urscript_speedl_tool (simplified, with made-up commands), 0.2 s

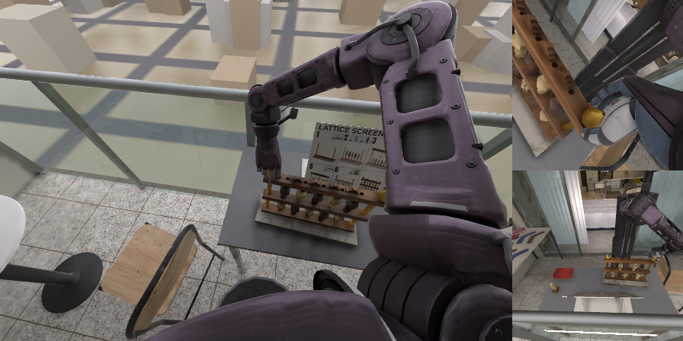R 44 443 313, -1 100 8, 14 8 -99, 37, tips 13 15 104, 20 65 105, 6 64 105, -8 35 51, -18 33 47. Base. Head -15 54. Camera 723, 0 81 58, 100 0 0

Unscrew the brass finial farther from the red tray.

speedl(in_tool([-0.004, 0.003, -0.003, 0.00, 0.17, 2.07]), a=5)
rq_move(140)
set_thumb([0.000, 0.000, 0.000])
set_index([-0.005, 0.003, 0.000])
set_middle([0.000, 0.000, 0.000])
set_ring([0.000, -0.013, 0.012])
set_little([0.004, 0.001, 0.002])
set_base([0.000, 0.000, 0.00])
set_head([0.00, 0.00])
